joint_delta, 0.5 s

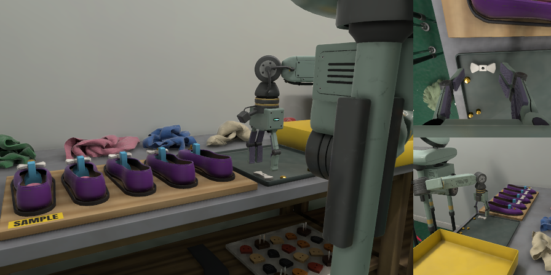R joints 84 109 -73 132 -65 89 -39, 550 -76 884, 0 0 -100, 100 -2 0, 72. Torso joints 572. Base. Camera -140 474 1131, 86 -46 -21, -47 -88 1

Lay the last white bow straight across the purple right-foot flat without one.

R497497488501491494503500
